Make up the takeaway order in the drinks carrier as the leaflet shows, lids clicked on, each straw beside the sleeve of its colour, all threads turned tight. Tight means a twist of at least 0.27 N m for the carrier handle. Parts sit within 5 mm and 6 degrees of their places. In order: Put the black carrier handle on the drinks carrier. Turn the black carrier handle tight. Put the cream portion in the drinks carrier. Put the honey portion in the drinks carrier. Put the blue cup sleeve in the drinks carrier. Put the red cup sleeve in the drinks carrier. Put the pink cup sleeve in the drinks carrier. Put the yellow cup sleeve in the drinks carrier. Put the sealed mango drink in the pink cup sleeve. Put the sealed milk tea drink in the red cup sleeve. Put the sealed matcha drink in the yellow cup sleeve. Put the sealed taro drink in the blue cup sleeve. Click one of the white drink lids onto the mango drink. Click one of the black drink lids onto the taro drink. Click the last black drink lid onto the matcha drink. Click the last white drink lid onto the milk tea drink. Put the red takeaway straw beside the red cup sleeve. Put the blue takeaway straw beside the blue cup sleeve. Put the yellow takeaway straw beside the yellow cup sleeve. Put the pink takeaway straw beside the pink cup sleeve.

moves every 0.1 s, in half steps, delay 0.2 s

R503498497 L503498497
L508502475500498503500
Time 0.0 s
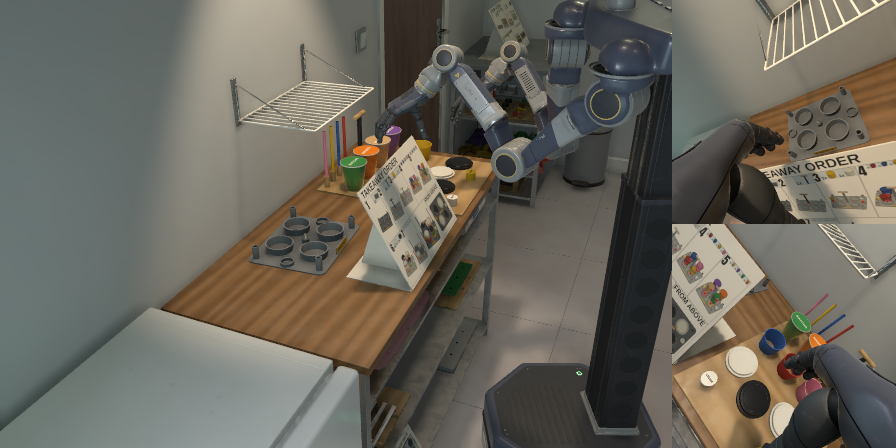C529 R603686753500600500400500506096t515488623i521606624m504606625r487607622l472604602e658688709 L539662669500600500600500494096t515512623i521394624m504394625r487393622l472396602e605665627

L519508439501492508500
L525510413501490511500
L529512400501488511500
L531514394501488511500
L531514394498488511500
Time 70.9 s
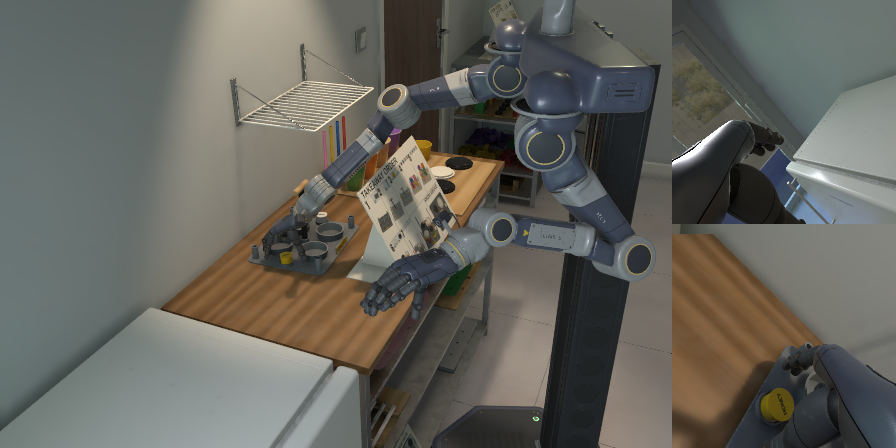C529 R456743654500600500404500529096t515491624i524602625m506604625r490540565l478539557e538643672 L520680500455587479578550537096t515512623i521394624m504394625r487393622l472396602e636676532

R503490500l500500501
R503474500l501500501
R506454500501498498500
R511438496501494498500e499452533
R528432492500488494500e505438544
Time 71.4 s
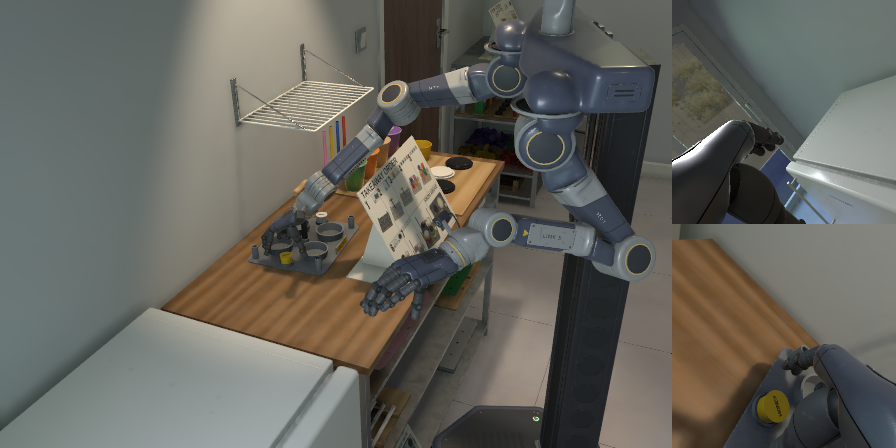C529 R456739654500600500404500529096t515489623i524602626m506604625r490540566l479539559e538641673 L520680500455587479578550537096t515512623i521394624m504394625r487393622l472396602e636676532

R558432486499480486500e516432555
R581438490497476482500e527432562
R591446501495474481500
R589454522495476481500
R582460548496478483500
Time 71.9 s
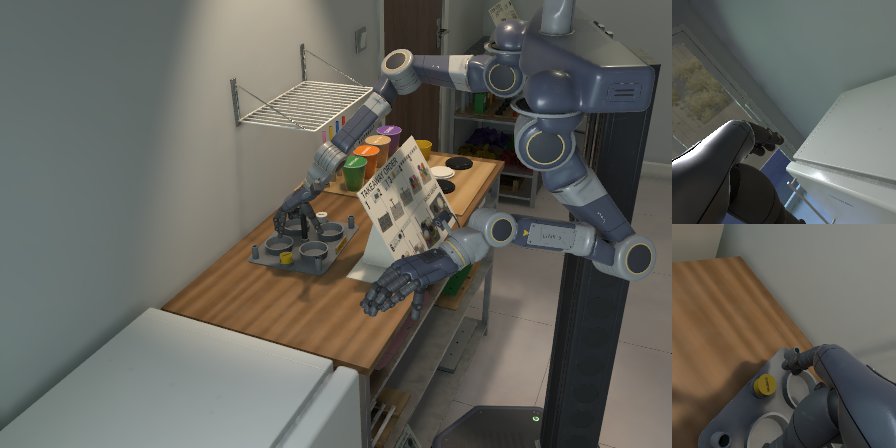C529 R470721652510600500401510513096t515489623i524602626m506604625r490540566l479539559e542624687 L520680500455587479578550537096t515512623i521394624m504394625r487393622l472396602e636676532

R573468569495482488500e565460562 Le497504500
R561476583494486492500e569472555
R555480590494488495500e576488553
R549482594494490498500e584498549 Le497502500
R549486594496490502500e586510544
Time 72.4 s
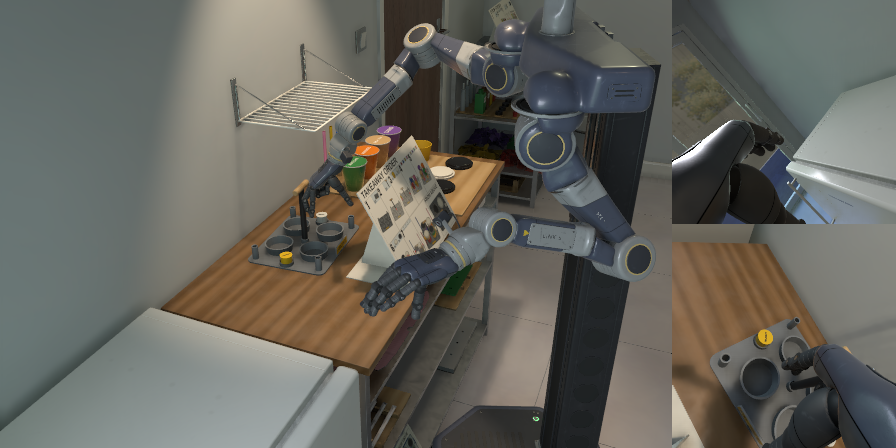C529 R490712669521598499402521495096t515489623i524602626m506604625r490540566l479539559e558613704 L520680500455587479578550537096t515512623i521394624m504394625r487393622l472396602e636677532

R553488592499488502500e591516537
R555488590499486502500e589520531
R559490589500486503500e586524522
R561492585502486504500e586522515
R564496585502486504500e582528508
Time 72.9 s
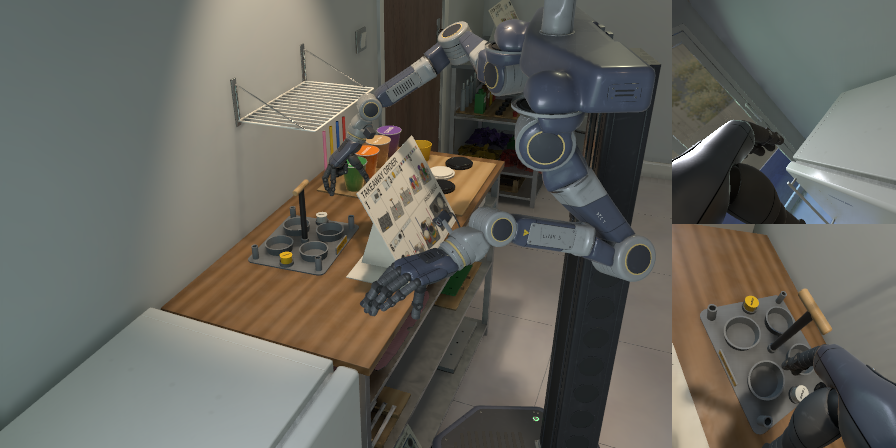C529 R504709696520598498403519483096t515489623i524602626m506604625r490540566l479539559e583615716 L520680500455587479578550537096t515512623i521394624m504394625r487393622l472396602e636677532

R564498585503486505500e581528503
R563502584505486509500e576532496 Le497504500
R560508584507488511500e570536491
R556514589509490511500e557540488
R552520588511490512500e547548485
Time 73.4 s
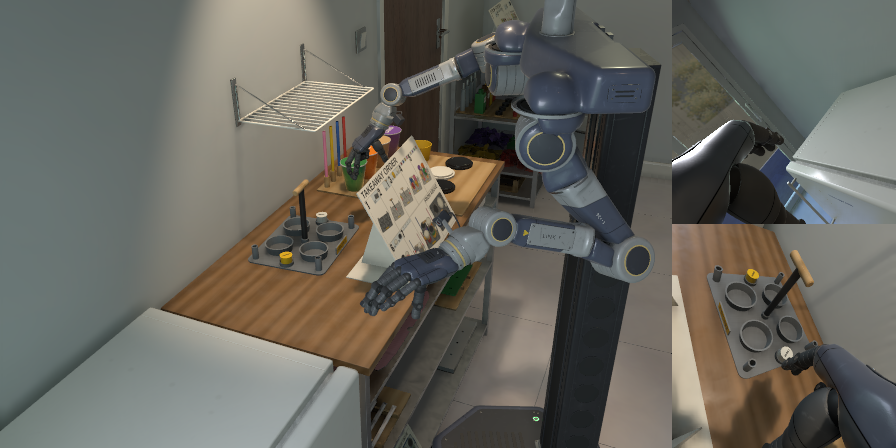C529 R521708720513599503405513472096t515489623i524602626m506604625r490540566l479539559e607622718 L520679500455587479578550537096t515512623i521394624m504394625r487393622l472396602e636677532

R546526588511492515500e535548483
R540536589513492516500e521552481
R535546586514492514500e501558483
R526552572513492513500e484556484
R514556551509492511500e470550486
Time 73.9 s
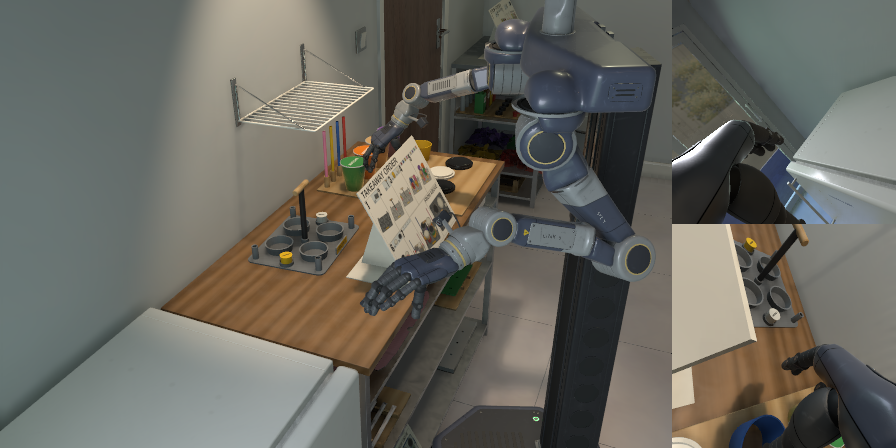C529 R533717746499599514406504465096t515489623i524602626m506604625r490540566l479539559e618636714 L520680500455587479578550537096t515512623i521394624m504394625r487393622l472396602e636677532

R507546526506494505500
R504520508
hold
R501496498
hold
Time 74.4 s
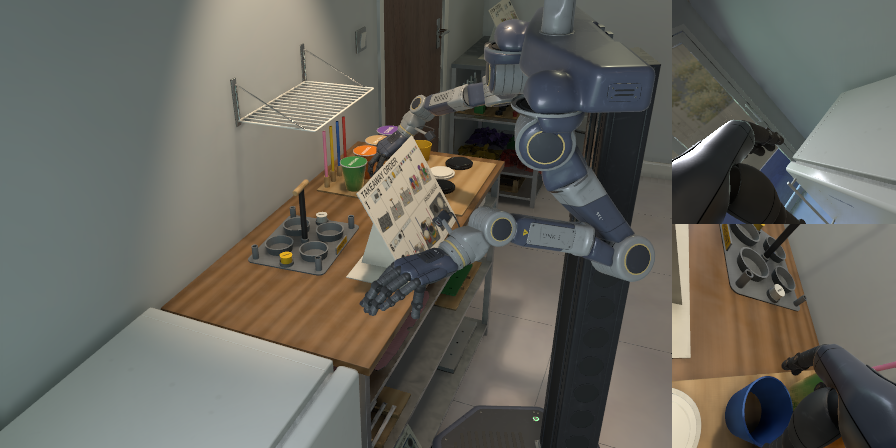C529 R536728756492598518408500461096t515489623i524602626m506604625r490540566l479539559e613647710 L520680500455587479578550537096t515512623i521394624m504394625r487393622l472396602e636677532

R500510500502500501500
R497532503
R497542503
R499536502
R502520501
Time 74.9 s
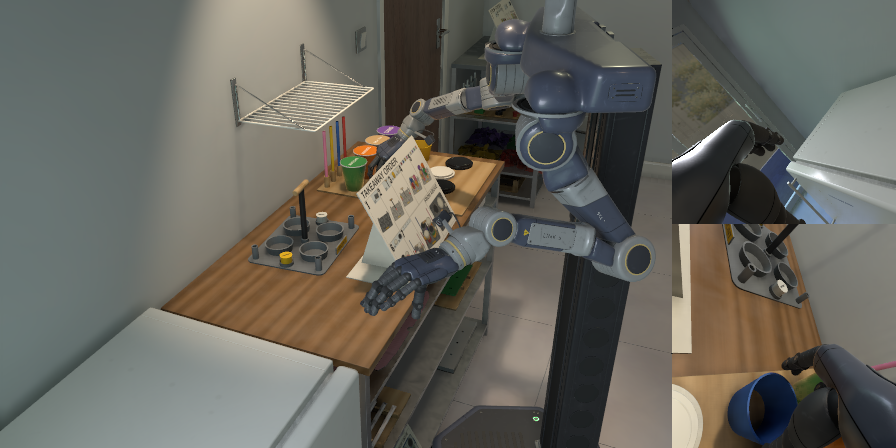C529 R535732757491598519408500461096t515489623i524602626m506604625r490540566l479539559e610649710 L520680500455587478578550537096t515512623i521394624m504394625r487393622l472396602e636677532

R501506498
hold
R501498498
hold
hold
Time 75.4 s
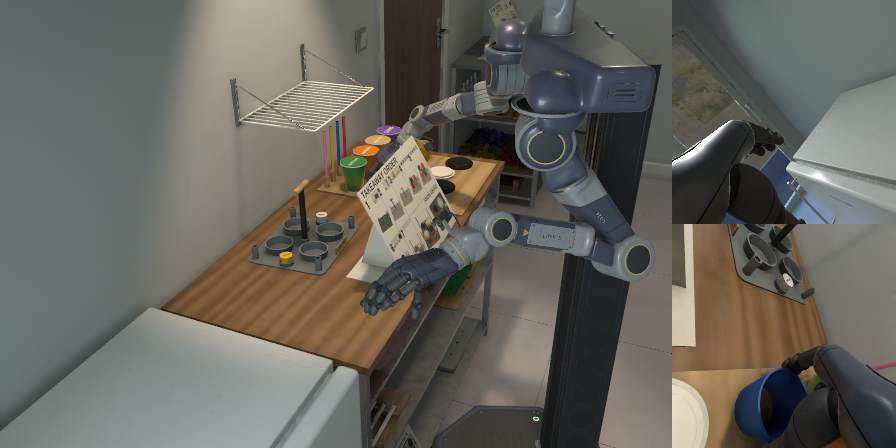C529 R535736757491598519408500461096t515489623i524602626m506604625r490540566l479539559e606652709 L520680500455587479578550537096t515512623i521394624m504394625r487393622l472396602e636677532

hold
hold
hold
R500496497
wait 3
Rt500511501i500494500m500492500
Rt500515501i500490500m500488500
Rt500513500i500490499m500488500
Rt500509500i500491499m500489500
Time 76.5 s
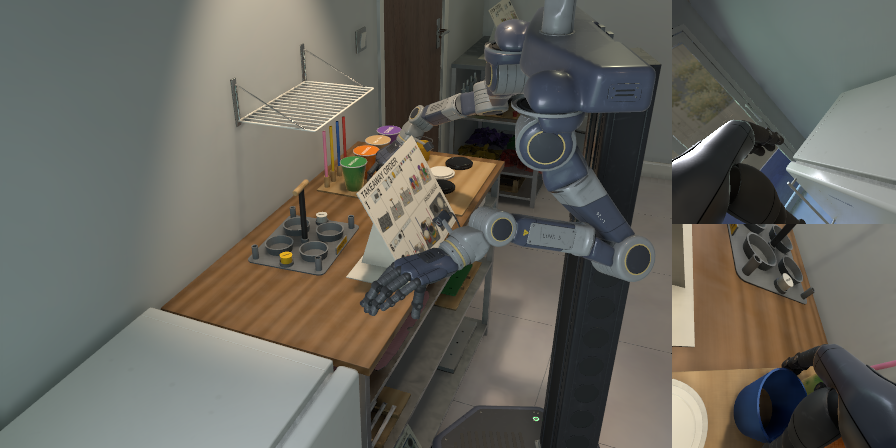C529 R535736757491598519408500461095t515492624i524601626m506603625r490540566l479539559e606652709 L520680500455587478578550537096t515512623i521394624m504394625r487393622l472396602e636677532

Rt500498500i500503500m500495500
Rt500505500i500499500m500499500
Rt500512501i500497501m500499500r500500498l500500499
Rt500517500i500493501m500497500r500500497l500500497
Rt500514500m500494500
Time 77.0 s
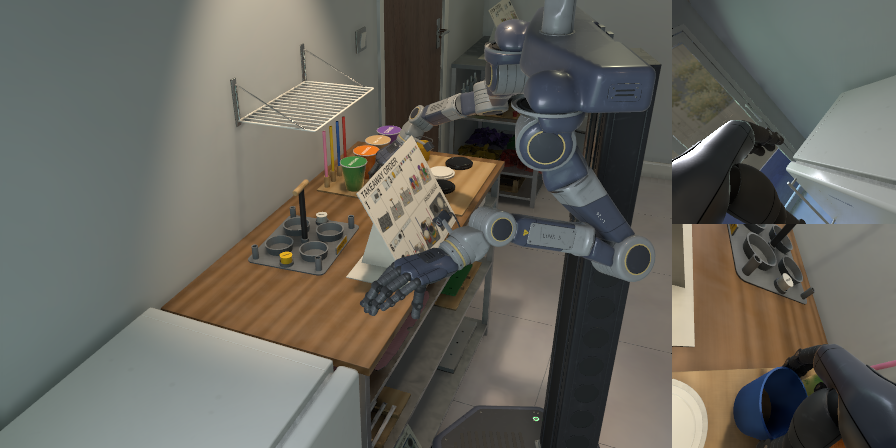C529 R535736757491598519408500461076t515501624i524593625m506591625r490540566l479539559e606652709 L520680500455587478578550537096t515512623i521394624m504394625r487393622l472396602e636677532

Rt501512500i499492501r500500497l501500497
R501484498i499492500r500500497
R501462498500502500500i499493500l501501498
R498436499500510500500r500500497l500500498e541462516
R493414496500518500500e550444518
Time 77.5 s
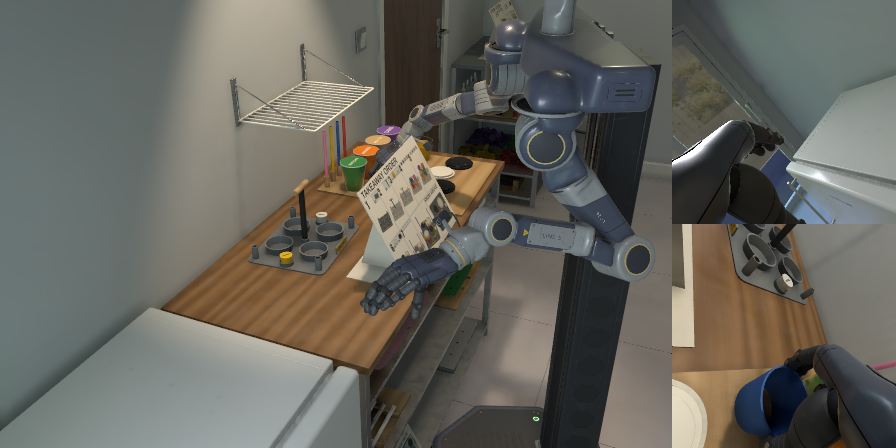C529 R535735757491598519408500461071t515505625i524591626m506592626r490540562l479540555e607652709 L520680500455587478578550537096t515512623i521394624m504394625r487393622l472396602e636677532

R484404491500526500500r500501497l500500498e544436519
R472404492500530500500e529432519
R480422478500532500500e526428516
R500446453500534500500t500512500r499501498l500501499
R523466441499530502500
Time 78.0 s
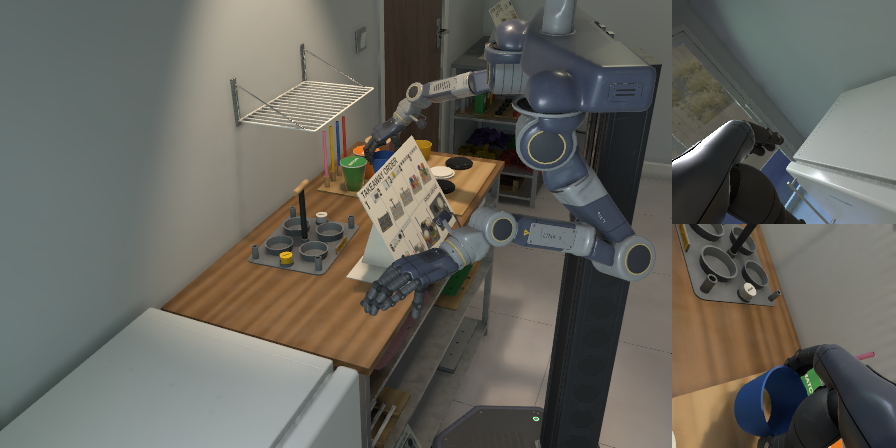C529 R531713757496598521402500479071t515505625i524591625m506591626r490541558l479540553e618637714 L520680500455587478578550537096t515512623i521394624m504394625r487393622l472396602e636677532

R538474443499524502500
R535482459499516502500r500502499l500501499e523434498
R518492479497508500500e506468500
hold
hold
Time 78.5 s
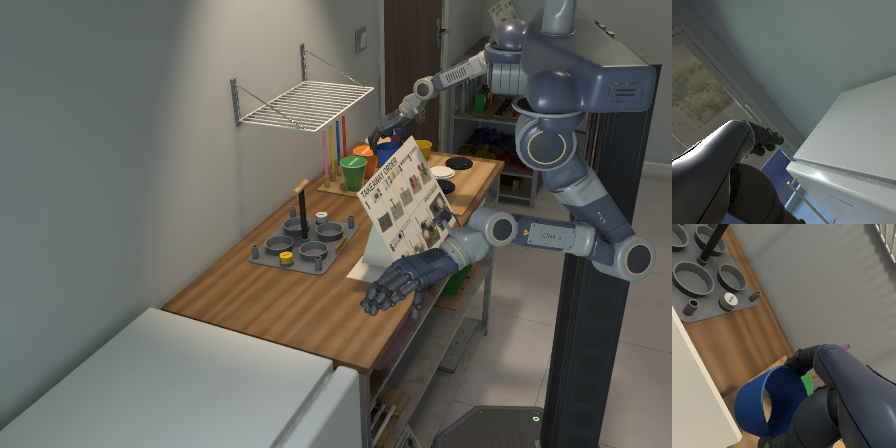C529 R536703744500598522400499503071t515505625i523591625m506591626r490542556l478541551e627616714 L520680500455587478578550537096t515512623i521394624m504394625r487393622l472396602e636677532

hold
hold
B500501501
B504507511
B510519528
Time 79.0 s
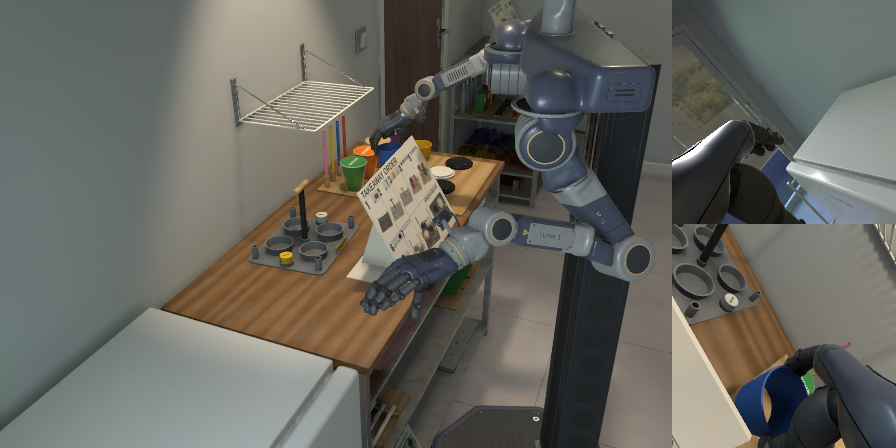C529 R537703744501598520400500504071t515505625i523591625m506591626r490543556l478542551e627615714 L520680500455587478578550537096t515512623i521394624m504394625r487393622l472396602e636677532

B515531544
B517539553
B518540555
B516534548
B511524534
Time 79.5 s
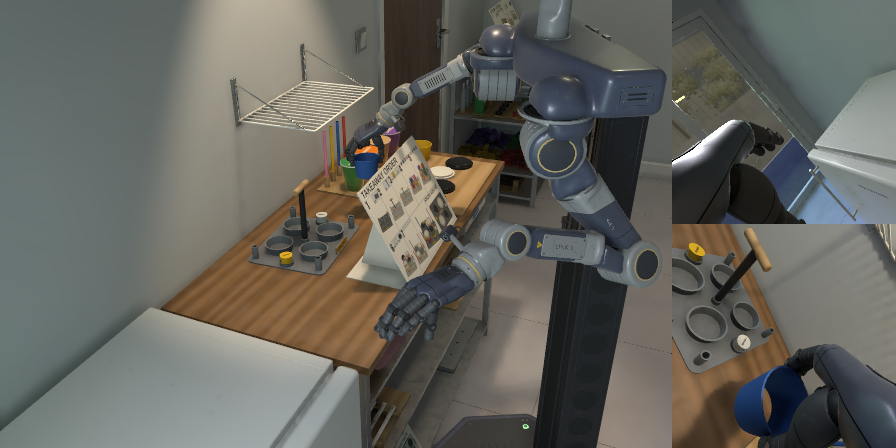C529 R512704721498598520400500492071t515505625i523591625m506591626r490543556l478542551e605614702 L525679477458586473573550546096t515512623i521394624m504394625r487393622l472396602e636677523

B505511515
hold
hold
hold
hold
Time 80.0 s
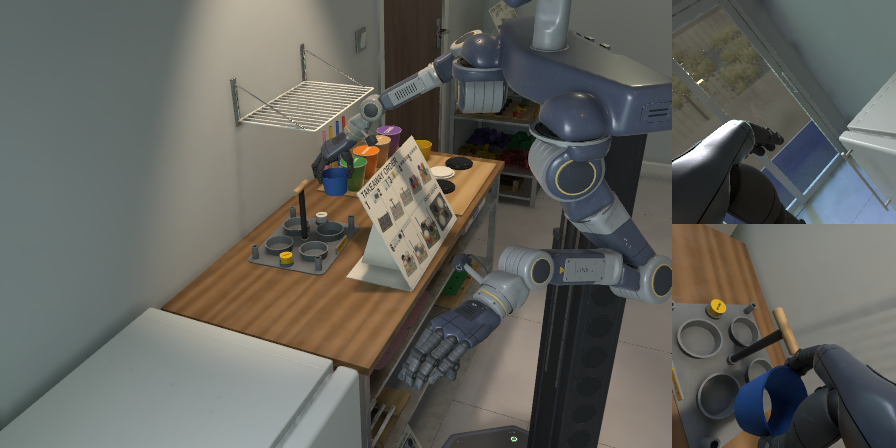C529 R493703698496598521402500482071t515505625i523591625m506591626r490543556l478542551e588615690 L532680456461587469568550554096t515512623i521394624m504394625r487393622l472396602e638676515

hold
hold
hold
hold
hold
